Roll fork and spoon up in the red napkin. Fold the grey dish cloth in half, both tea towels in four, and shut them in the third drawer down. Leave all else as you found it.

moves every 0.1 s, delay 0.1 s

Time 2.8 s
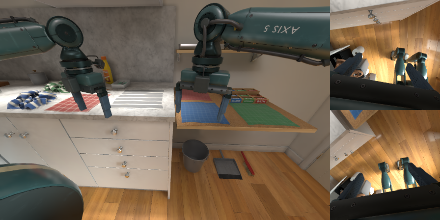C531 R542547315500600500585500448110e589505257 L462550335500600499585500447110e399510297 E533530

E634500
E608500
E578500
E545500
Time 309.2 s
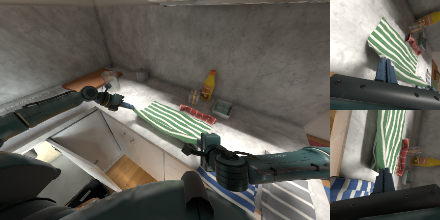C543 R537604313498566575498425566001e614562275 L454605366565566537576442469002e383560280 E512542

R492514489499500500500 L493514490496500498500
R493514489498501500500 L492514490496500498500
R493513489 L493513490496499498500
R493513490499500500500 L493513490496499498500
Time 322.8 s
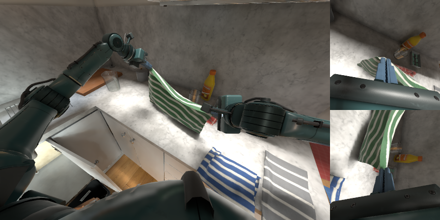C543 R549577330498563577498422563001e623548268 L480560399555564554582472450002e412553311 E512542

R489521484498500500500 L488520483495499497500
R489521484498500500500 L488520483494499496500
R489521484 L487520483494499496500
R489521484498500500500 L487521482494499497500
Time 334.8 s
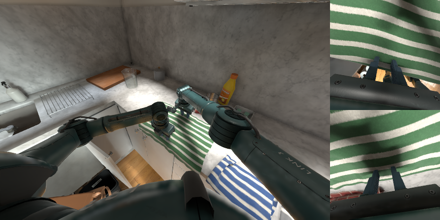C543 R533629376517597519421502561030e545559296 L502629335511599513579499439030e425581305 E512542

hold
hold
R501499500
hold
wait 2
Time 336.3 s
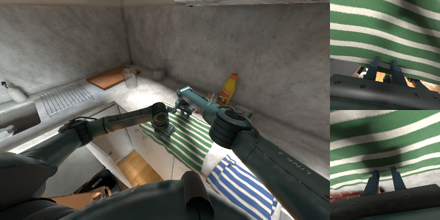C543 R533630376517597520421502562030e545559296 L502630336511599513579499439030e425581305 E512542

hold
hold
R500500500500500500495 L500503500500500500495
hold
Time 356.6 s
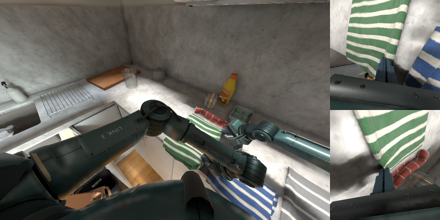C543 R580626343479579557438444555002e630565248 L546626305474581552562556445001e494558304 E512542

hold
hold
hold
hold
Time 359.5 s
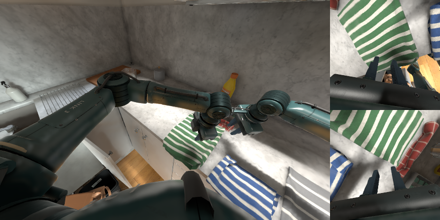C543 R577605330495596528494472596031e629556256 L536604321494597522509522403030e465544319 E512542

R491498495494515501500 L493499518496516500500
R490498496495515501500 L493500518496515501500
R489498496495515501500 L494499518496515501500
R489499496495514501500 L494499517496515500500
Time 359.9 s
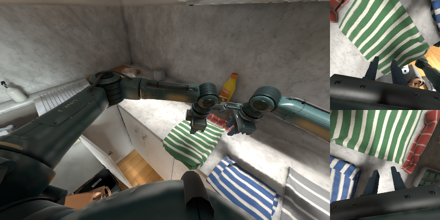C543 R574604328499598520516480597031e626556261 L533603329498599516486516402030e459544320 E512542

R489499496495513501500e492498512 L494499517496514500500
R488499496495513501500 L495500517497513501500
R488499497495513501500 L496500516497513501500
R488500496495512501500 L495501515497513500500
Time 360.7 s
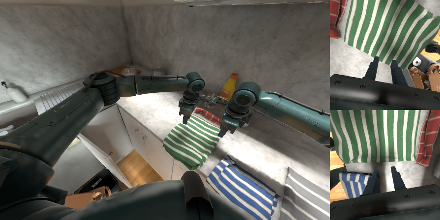C543 R564603325502600506551494586031e619558271 L529604343502600506450506414030e455545321 E512542

R489500497497510500500 L497500513498510500500
R493500499498506500500 L497500509499506500500
hold
R500500500
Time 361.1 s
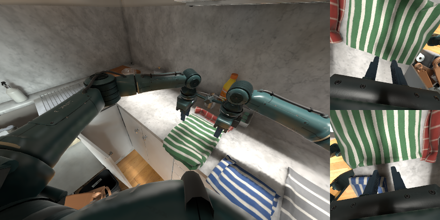C543 R560604324503600502560497580031e616559274 L527604347503600503441504420030e455546320 E512542

hold
R499501500 L500501500
R497505500500500501500 L500506501500501501500
R495512501500501501500 L500512501499502501500
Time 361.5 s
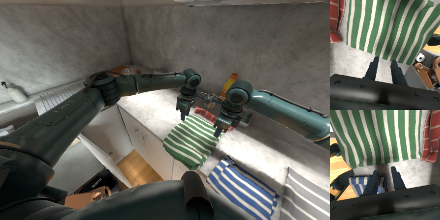C543 R560604324502600502560497580031e616559274 L527604347503600503441504420030e455546321 E512542

R493519502499502501500 L499519502499503501500
R491525503499503501500 L498525503499503501500
R491530503499504501500 L498531503499504502500
R493533502499503501500 L499533502499504502500
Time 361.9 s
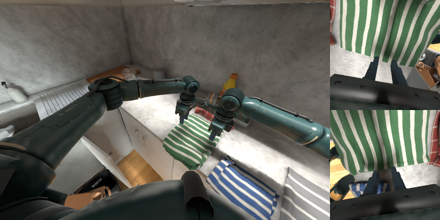C543 R557613324501600501563499578031e614562275 L527613348501600501437502422030e456550320 E512542

R495532501499502501500 L500532501e506512497
R497528501 L500527500500501500500
R499522500e499506498 L499521500
R500516500 L499515500
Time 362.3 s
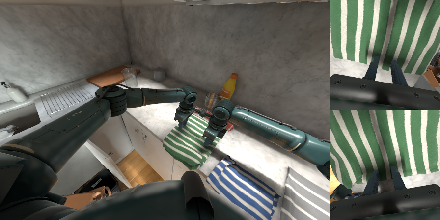C543 R554625325500600500565500576031e611568275 L527625348500600500435500424030e459555319 E512542

R500508500 L500508500
hold
hold
R500500500 L500500500
hold
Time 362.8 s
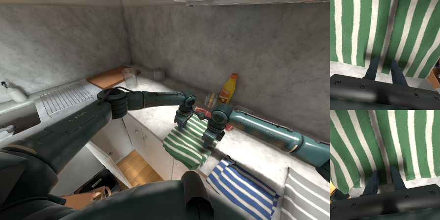C543 R554628325500600500565500576031e611569274 L527628349500600500435500424030e459557318 E512542

R500502500 L500502500
R500503500 L500503500
R500504500 L500504500
R500504500 L500504500
R500504500 L500504500
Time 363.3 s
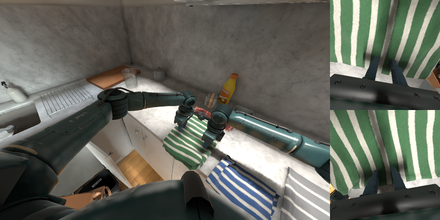C543 R554630325500600500565500576031e611570274 L527630349500600500435500424030e460558318 E512542

R500503500 L500504500
R500503500 L500505500
R500504500
hold
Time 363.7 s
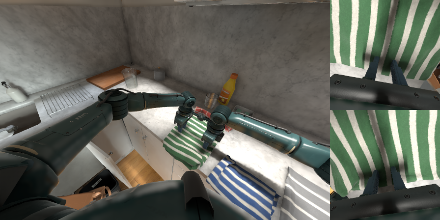C543 R554631325500600500565500576030e610570274 L527630349500600500435500424030e460558318 E512542

R500504500
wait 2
R500504500500501500495 L500504500500500500495
hold
R501504500500500500495 L500504500500500500495
R501503501500500500495
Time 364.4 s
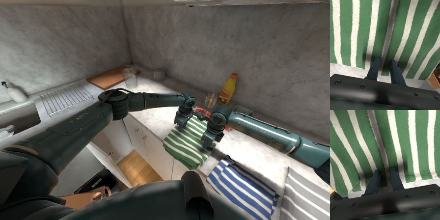C543 R554631325500600500565500576026e610570275 L527630349500600500435500424026e460559318 E512542

R501504500500500500495 L500504501500500500495
R501504500500500500495
R501504500500500500495 L500504501500500500495
R501503501500500500495
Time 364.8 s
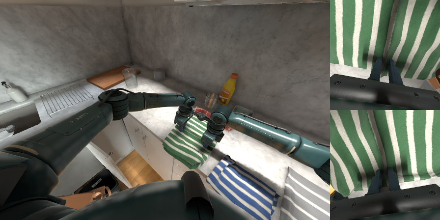C543 R554631325499600500565500576016e611571274 L527630349500600500435500424018e460559318 E512542

R501504501499500500496 L500505500500500500496
R501504500499500500497
R501504500500500500497 L499504500500500501497
R501504500500500500497
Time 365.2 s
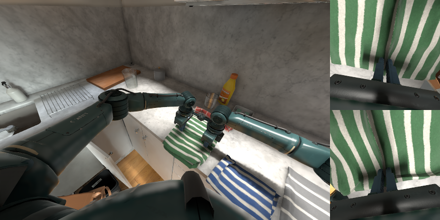C543 R554631325499600500565501576006e611571274 L527630349500600500435500424005e460558318 E512542

hold
R501503500500501500497
R501504500 L500505500500500500497
hold
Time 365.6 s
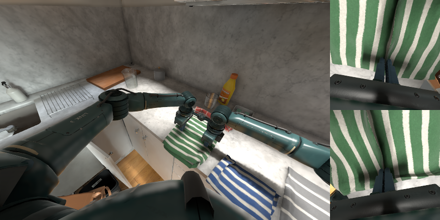C543 R554631325499600500565500576002e611570274 L527630349500600500435500424005e460558318 E512542

R501504500499500499505 L499504500
hold
hold
R501504500500500500500 L499505500499500500505
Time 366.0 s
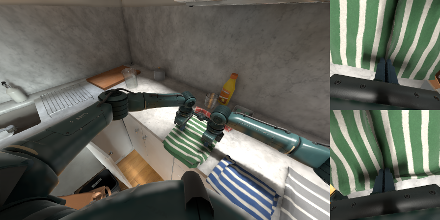C543 R554631325500600500565500576002e610571274 L527630349500600501435500424004e460558318 E512542

hold
hold
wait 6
R501497500 L500498500
R502490500500500499500 L500491500501500500500
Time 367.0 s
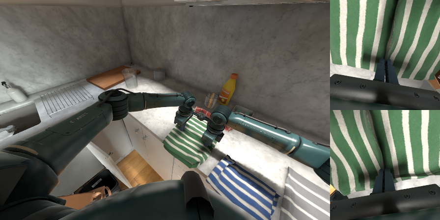C543 R554630325500600500565500576002e611570274 L527630349500600500435500424004e460558318 E512542

R501483501 L501484501
R500480500501500499500 L500480501
R501478500 L501477501501501499500
R502476501501500499500 L501475501
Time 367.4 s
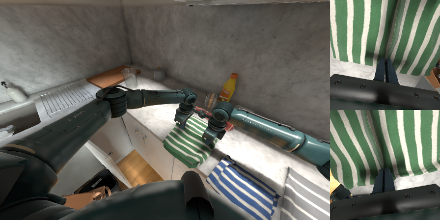C543 R555625325501600501565499576002e611568275 L527625349500600501435501424004e459556319 E512542

R502473501501500498500 L502473501501500499500
R502470502502501498500 L503471502502500498500
R503469502502501498500 L504470503502501498500
R504468504503501497500 L505468504503501498500e498480502
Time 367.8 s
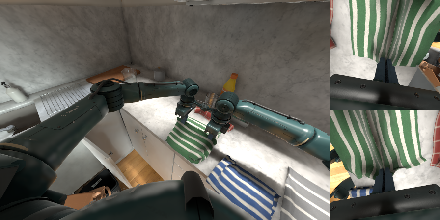C543 R556611326503600503566495575002e612562276 L528611350503600504434505425004e456549320 E512542

R505469505503501497500 L506469505503501497500
R506471505503501497500 L507471506503501497500
R507473505503500497500 L508474506503500497500
R507476506503500497500 L509476507503500497500
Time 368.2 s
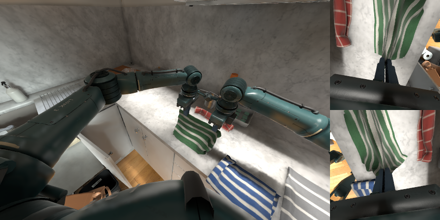C543 R558598328507599508566489574002e613556278 L531598352507599508433510426004e457542320 E512542

R508480507503500497500e502484502 L509480508504500497500
R509483508504500497500e503481501 L509483508504500496500
R510486508504500497500e505481499 L509486508504500496500
R509488507503500497500e502486500 L509488507503501497500
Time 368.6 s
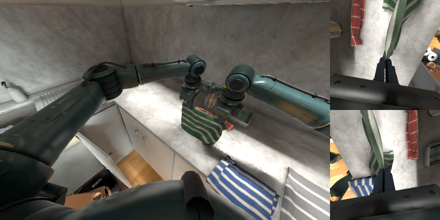C543 R561591330511599512566483574002e614551278 L534591355511599513434517427004e458539320 E512542

R506493505e501492500 L506493504
R502497502 L502497502501500499500
hold
hold
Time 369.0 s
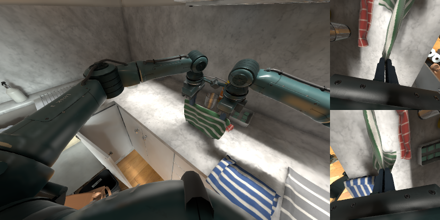C543 R563588333514598515565480573002e614547278 L536588357513598515434520428004e459538320 E512542

hold
hold
hold
hold
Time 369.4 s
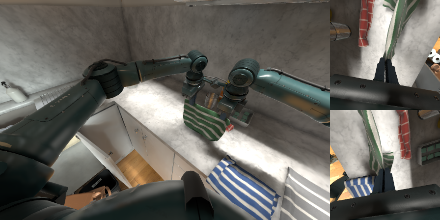C543 R563587333514598515565480573002e614547278 L536588357514598516434521428004e459538320 E512542

hold
hold
hold
hold
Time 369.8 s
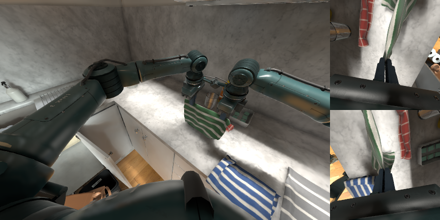C543 R563588333514598515565480573002e614547278 L536588357514598516434521427004e459538320 E512542

hold
hold
hold
hold
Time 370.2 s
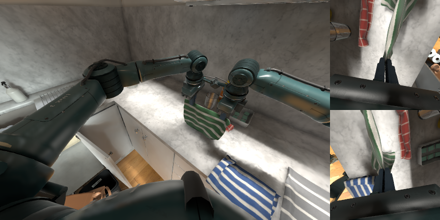C543 R563588333514598515565480573002e614547278 L536588357514598516434521427004e459538320 E512542

hold
hold
hold
hold
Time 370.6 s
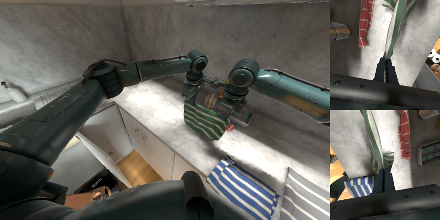C543 R563588333514598515565480573002e614547278 L536588357514598516434521427004e459538320 E512542

hold
hold
hold
hold
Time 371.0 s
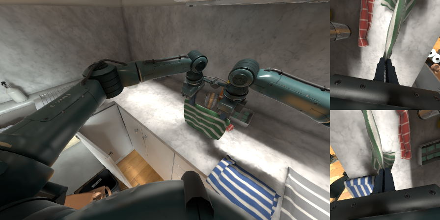C543 R563588333514598515565480573002e614547278 L536588357514598516434521427004e459538320 E512542

hold
hold
hold
hold
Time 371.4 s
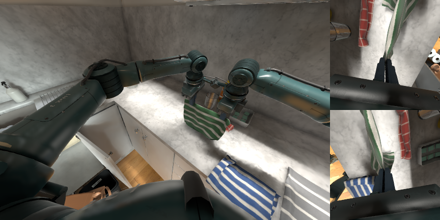C543 R563588333514598515565480573002e614547278 L536588357514598516434521427004e459538320 E512542

hold
hold
hold
hold
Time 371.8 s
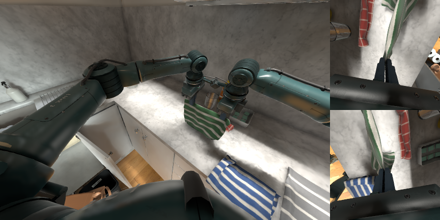C543 R563588333514598515565480573002e614547278 L536588357514598516434521427004e459538320 E512542

hold
hold
hold
hold
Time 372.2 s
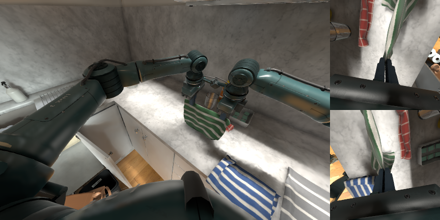C543 R563588333514598515565480573002e614547278 L536588357514598516434521427004e459538320 E512542

hold
hold
R497504496501500499500 L498504496
R494508493502500498500 L495507492501500499500
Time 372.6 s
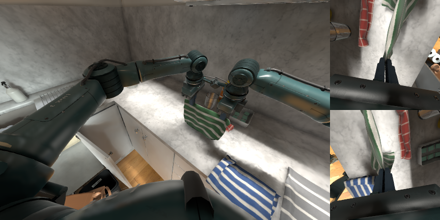C543 R563588333514598515565480573002e614547278 L536588357514598516434521427004e459538320 E512542

R492509491502500498500 L492509491502500498500
R492508491502500499500 L492509491502500498500
R492508491502500499500 L492509490501500498500
R492509491502500498500 L492508490501500498500
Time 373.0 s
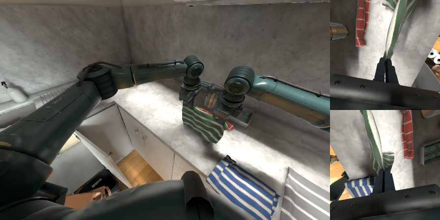C543 R561591329516597518565476573002e614549278 L533591353516597518435524428004e453540321 E512542

R490509490502500498500 L491508490502500498500
R489508489503500498500 L490508489503500498500
R489507489503500497500 L490508488503500497500
R489507489503500497500e495497505 L489507488503500497500
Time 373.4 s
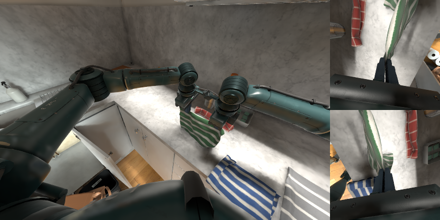C543 R557595325518596522564472572002e613551278 L530595349518596521436528429004e446542321 E512542

R489508488503501497500e495491506 L488507488503500497500
R489508488503500497500 L489508488503500497500
R488509487503500497500 L489509488503500497500
R488509488503500497500e491498508 L489510488503500497500
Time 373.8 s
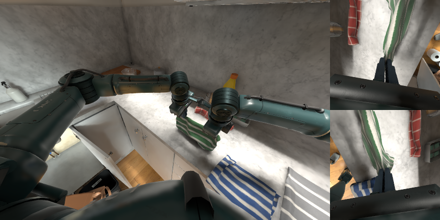C543 R552598320523594526563465570002e611549281 L525598343523594526437534430004e438545320 E512542

R489511488503500496500e490493509 L488511488503500497500e482504497
R489511488504500496500e488496510 L489512488504500496500e483503496
R488512488504500497500e488498510 L489512488504500496500e483508495
R488512488504500497500e485495511 L489513488504500497500e482511495
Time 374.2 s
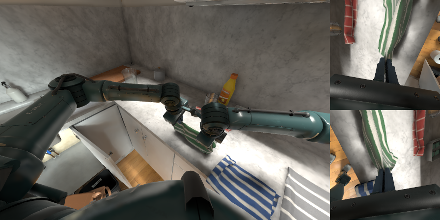C543 R547603314528591531561458568002e607549284 L520602338527591531439541432004e430547318 E512542

R489512489503500497500e483491513 L489512488504500497500e484510494
R489513489503500496500e481492513 L490513488504500496500e484510494
R490514489503500496500e480498512 L490513489504500496500e485509494
R490514489504500497500e480500511 L490514489503501497500
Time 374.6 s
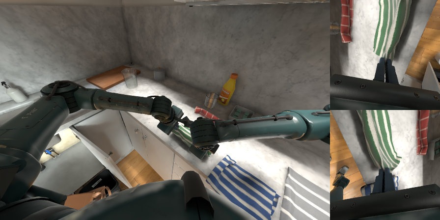C543 R543608309532588536558452565002e600546289 L516608333532588536442548434004e423551316 E512542

R490514490504500497500e479498511 L491513490503501497500
R490513490503500497500e475493512 L491513490503500497500
R491513490503500497500e475494511 L491513491504500497500
R492513491503500497500e478503508 L491514491503500497500
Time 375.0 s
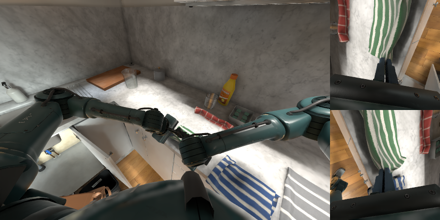C543 R539614305536584541556445562002e590545294 L512613329536584540444554437004e418555313 E512542

R492512492503500497500e480509506 L492512492503500497500
R492513492503500497500e481510506 L492513492503500497500
R493512493503500497500e478504506 L493512492503500497500
R493511493503500497500e476500506 L493511492503500497500
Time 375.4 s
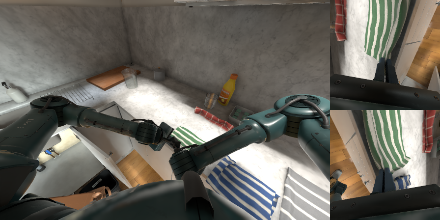C543 R535619301540580545553440560002e581547297 L508619325539581544446559440004e413560310 E512542

R493511493503500497500e478502505 L494511493503500497500
R494512493502500498500 L494512493503500498500
R494511493502500498500 L494511493503500498500
R495510494503500497500 L494510494503500497500
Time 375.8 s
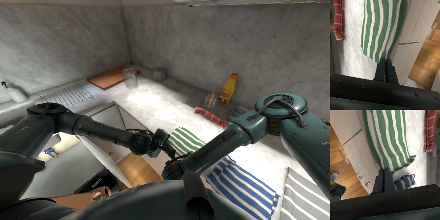C543 R533624298543576548551436557002e572549299 L506624322542577548449564442004e410565306 E512542

R496506496 L496506497
hold
L501500500
hold
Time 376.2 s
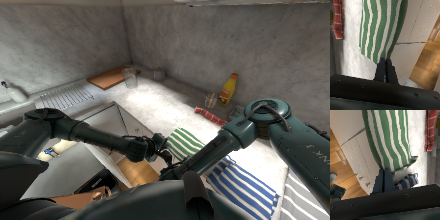C543 R531627296545574550549433555002e567552299 L504626320544575550451567444004e407567303 E512542

hold
hold
R501500500500501500524 L500500500500500500522
hold
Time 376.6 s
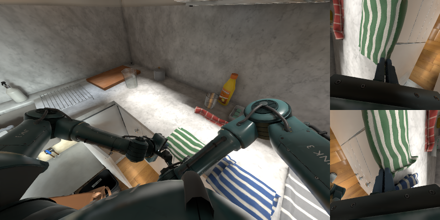C543 R531627296545574550549433555002e567552299 L504626320544575550450566444006e407567304 E512542

R500500500500500500500
hold
hold
hold
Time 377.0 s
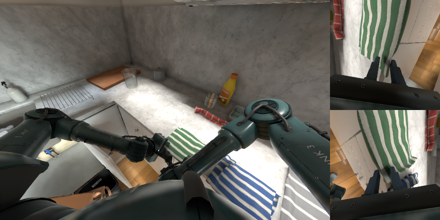C543 R531627296545574550550433555026e568552299 L504626320544575550450567444026e407567304 E512542

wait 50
R496498497498500502500 L496496496499500501500
R491494494495500505500 L491491492498500502500
R490488492492501509500 L487484489497500503500
R492481491490502511500e522485499 L485479488495499503500
